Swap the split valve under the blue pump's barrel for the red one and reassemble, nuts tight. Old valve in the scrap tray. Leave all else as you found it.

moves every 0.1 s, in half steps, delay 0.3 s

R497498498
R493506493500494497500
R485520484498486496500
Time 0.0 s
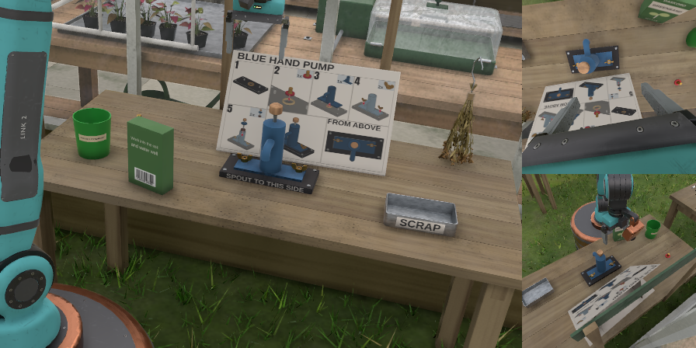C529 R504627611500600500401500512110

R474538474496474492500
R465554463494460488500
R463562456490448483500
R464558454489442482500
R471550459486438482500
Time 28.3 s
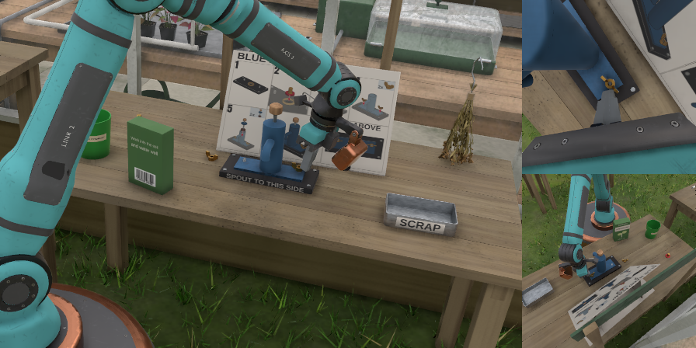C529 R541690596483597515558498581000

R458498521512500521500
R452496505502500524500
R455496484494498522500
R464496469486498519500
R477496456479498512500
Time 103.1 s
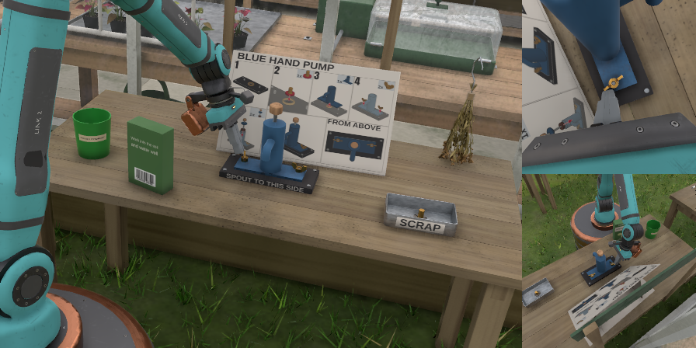C529 R502691612540591490459508409000

R511498451474502491500
R486498451475500504500
R469498458478500514500
R456498473488502523500
R447496491497502528500
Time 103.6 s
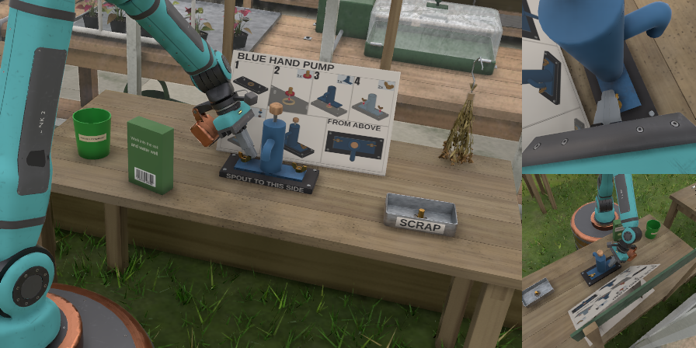C529 R507691605549584478460500408000

R450496511505500524500
R464496519510500517500
R481496516
hold
R495496506
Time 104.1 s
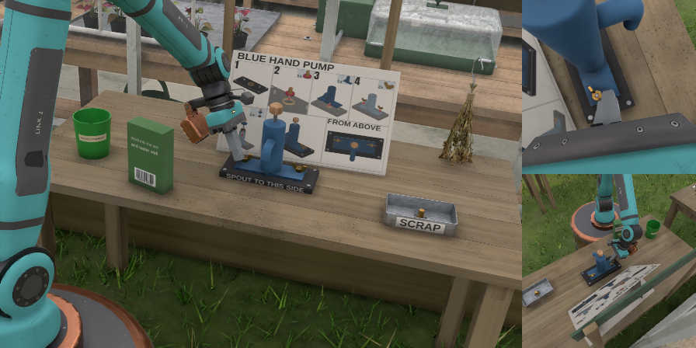C529 R498691603535591476460491409000

hold
hold
R499498509504500501500
R498498516510500500500
R499498522513500499500
R501498523511500498500
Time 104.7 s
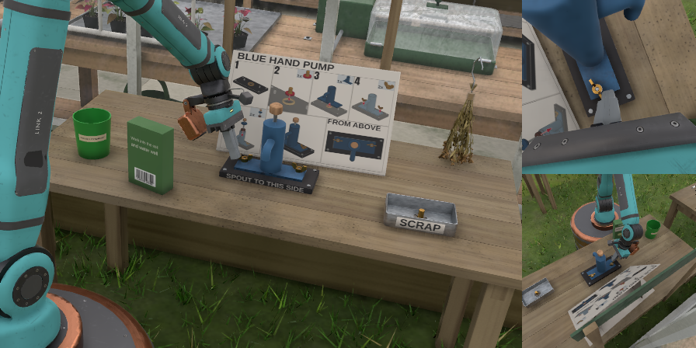C529 R497691603533592477460491409000

hold
R501496516506498499500
hold
hold
R499498504
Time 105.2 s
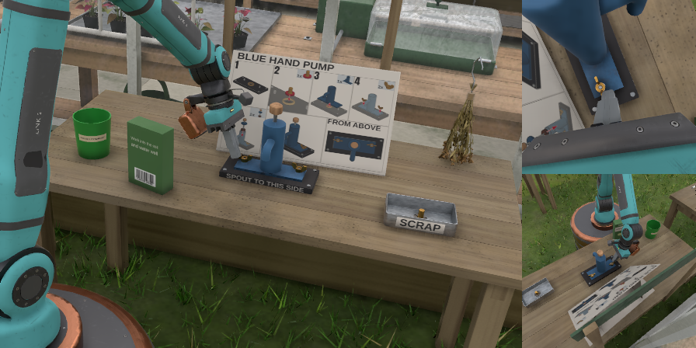C529 R498691605533592480459495409000

R500496497
R499492494
R500486497
R500472500
R499460502
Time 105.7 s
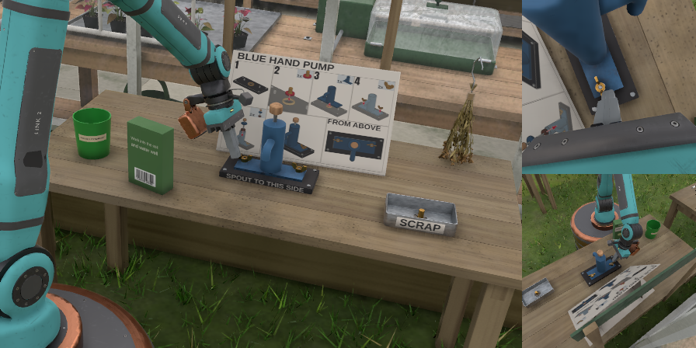C529 R497691605533592481459496409000

R492454504
R486456505
R489468505
R493484503
hold
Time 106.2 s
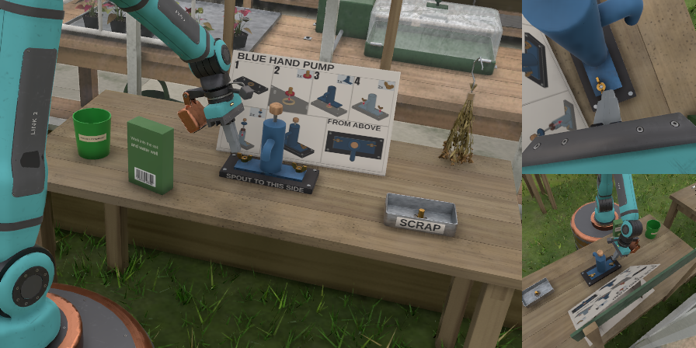C529 R497685605533593483460497408000

hold
hold
R491484499500500500540
R482468497500500500540
R469446495500500500540
R460430493502500501540
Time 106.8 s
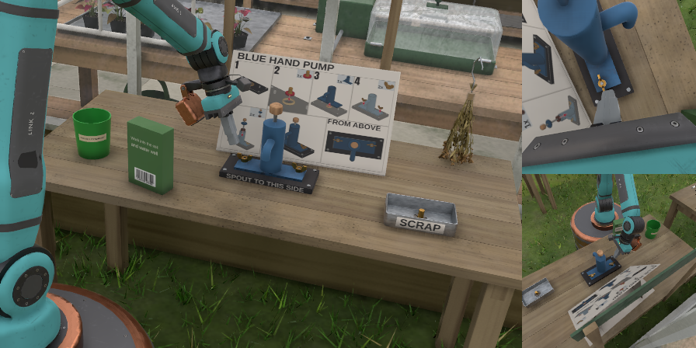C529 R496682605533593483460497408000

R453414493502500501540
R450408494500500500540
R452412495500500500528
R458422494
R466440495
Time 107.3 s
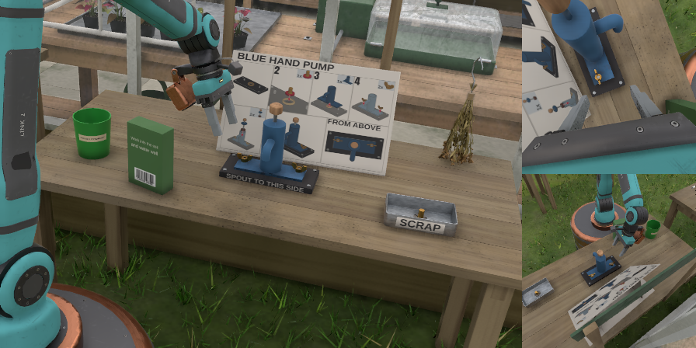C529 R488668604533593483460498408092

R476458495
R488476496
hold
hold
hold
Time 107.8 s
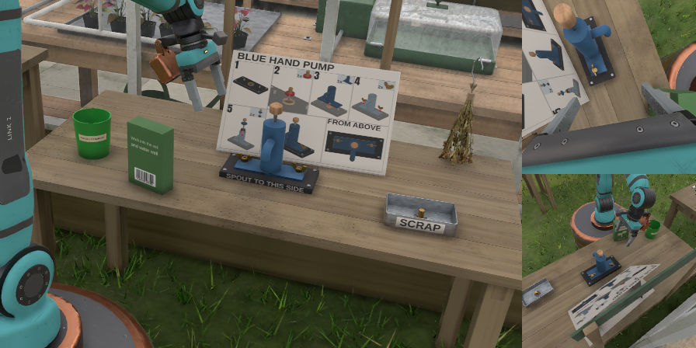C529 R480654604533593483460498408110

R498498499
hold
hold
hold
hold
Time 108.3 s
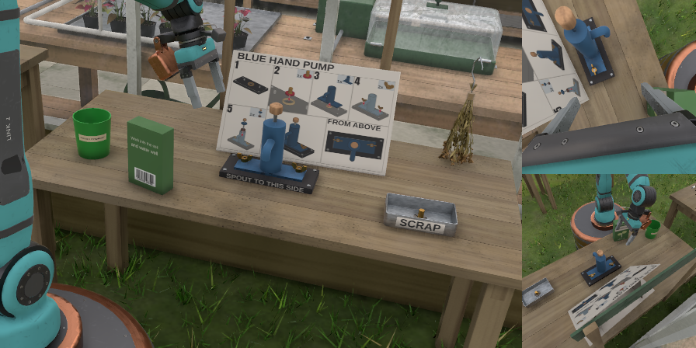C529 R480654604533593483460498408110

hold
hold
hold
hold
hold
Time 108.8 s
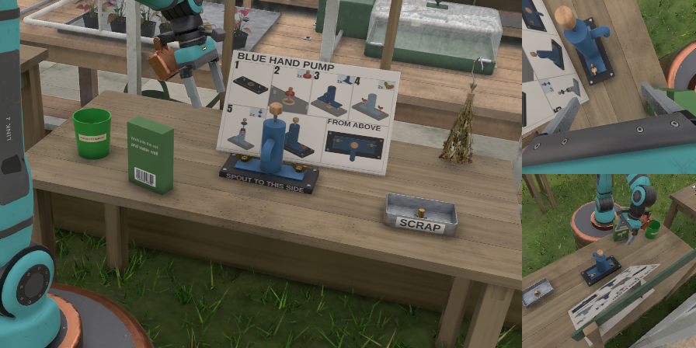C529 R480654604533593483460498408110

done
